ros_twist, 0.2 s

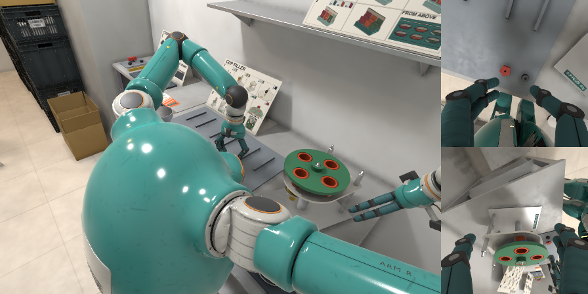R 396 -341 252, 13 41 -90, -95 32 1, 126, tips 0 -75 146, 12 74 147, -12 74 147. L 307 122 164, 0 0 -100, 31 -95 0, 50, tips 0 34 146, 12 -33 146, -12 -33 146. Base. Camera -195 -372 748, 53 58 -62, 76 -65 4

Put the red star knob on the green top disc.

right_twist: {linear: {x: 0.000, y: 0.000, z: 0.000}, angular: {x: 0.00, y: 0.00, z: 0.00}}
right_gripper: {position: 0.126}
right_thumb: {thumb_x: 0.000, thumb_y: 0.000, thumb_z: 0.000}
right_index: {index_x: 0.000, index_y: 0.000, index_z: 0.000}
right_middle: {middle_x: 0.000, middle_y: 0.000, middle_z: 0.000}
left_twist: {linear: {x: -0.045, y: 0.082, z: -0.164}, angular: {x: -0.02, y: -0.02, z: -0.07}}
left_gripper: {position: 0.050}
left_thumb: {thumb_x: 0.000, thumb_y: 0.000, thumb_z: 0.000}
left_index: {index_x: 0.000, index_y: 0.000, index_z: 0.000}
left_middle: {middle_x: 0.000, middle_y: 0.000, middle_z: 0.000}
cmd_vel: {linear: {x: 0.000, y: 0.000}, angular: {z: 0.00}}
